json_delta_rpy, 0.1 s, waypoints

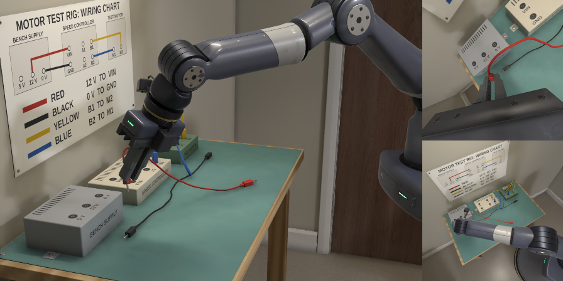R 763 211 139, 44 -14 -89, -70 -67 -24, 11. Base. Camera 730 1176 524, -11 -94 -32, -99 12 -1

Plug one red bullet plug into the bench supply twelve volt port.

{"arm": {"position": {"x": 50.2, "y": -20.1, "z": -9.4}, "rotation": {"roll": -17.1, "pitch": -4.5, "yaw": 13.1}, "grip": 0.00}, "base": {"forward": 0.0, "left": 0.3, "turn_left": 0.0}}
